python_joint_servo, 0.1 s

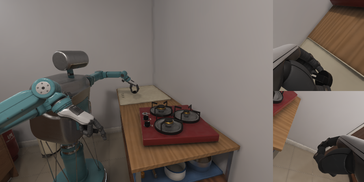R joints 122 102 -78 130 -96 85 -144, 403 -440 233, 0 0 -100, 99 -17 0, 0, tips 32 78 95, 29 110 121, 5 40 64. L joints 90 94 -76 106 79 -55 19, 498 500 119, 0 1 -100, -100 -4 0, 29, tips 15 -25 124, 21 -71 125, 4 -69 125. Torso joints 192. Base. Camera 626 -828 529, -7 95 -29, 100 6 -5
right.servo_j([2.124, 1.782, -1.364, 2.261, -1.681, 1.488, -2.512])
right.gripper.move(0.000)
right.move_thumb(0.032, 0.078, 0.095)
right.move_index(0.029, 0.110, 0.121)
right.move_middle(0.005, 0.040, 0.064)
left.servo_j([1.563, 1.634, -1.320, 1.855, 1.384, -0.951, 0.331])
left.gripper.move(0.029)
left.move_thumb(0.015, -0.025, 0.124)
left.move_index(0.021, -0.071, 0.125)
left.move_middle(0.004, -0.069, 0.125)
torso.move(0.192)
base.move(0.000, 0.000, 0.000)

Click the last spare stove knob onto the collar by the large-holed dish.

right.servo_j([2.123, 1.782, -1.365, 2.260, -1.681, 1.487, -2.513])
left.servo_j([1.560, 1.552, -1.288, 1.934, 1.327, -1.002, 0.415])
left.gripper.move(0.015)
left.move_thumb(0.018, -0.056, 0.113)
left.move_index(0.020, -0.050, 0.119)
left.move_middle(0.004, -0.058, 0.122)
